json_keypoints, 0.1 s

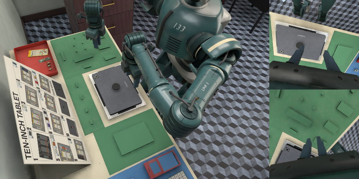R 364 -222 942, 0 0 -100, -70 -72 0, 18. L 314 81 1000, 0 0 -100, -1 100 0, 60. Base. Camera 557 536 1693, -28 -48 -83, -90 43 5
{"right": {"points": [363.8, -221.9, 1062.1, 377.0, -208.6, 942.1, 350.7, -235.6, 942.1]}, "left": {"points": [313.0, 80.9, 1119.6, 313.2, 120.5, 999.5, 313.8, 40.8, 999.7]}, "base": [0.0, 0.0, 0.000]}

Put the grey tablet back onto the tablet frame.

{"right": {"points": [363.8, -222.2, 1062.1, 377.0, -208.8, 942.1, 350.7, -235.8, 942.1]}, "left": {"points": [311.3, 82.3, 1117.6, 310.9, 122.5, 997.7, 311.5, 42.8, 997.5]}, "base": [0.1, 0.0, 0.000]}
